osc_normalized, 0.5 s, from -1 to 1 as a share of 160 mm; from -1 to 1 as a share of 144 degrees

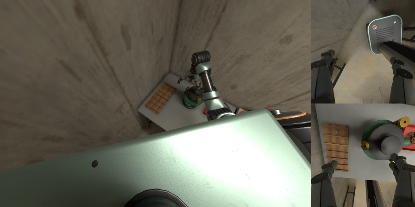R 488 -344 250, -1 -1 -100, -63 -78 1, 126, tips 0 -71 145, 12 72 146, -12 72 146. L 71 275 53, 0 0 -100, -27 -96 0, 126, tips 0 75 146, 12 -74 147, -12 -74 147. Base. Camera 113 -14 867, 42 -10 -90, -23 -97 0

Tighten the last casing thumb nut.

[-0.773, 0.090, 0.116, 0.000, 0.000, 0.000, -0.97, 0.000, 0.000, 0.000, 0.000, 0.000, 0.000, 0.000, 0.000, 0.000, -0.007, -0.003, 0.001, 0.001, 0.000, 0.000, -1.00, 0.000, 0.000, 0.000, 0.000, 0.000, 0.000, 0.000, 0.000, 0.000, 0.000, 0.001, 0.000]
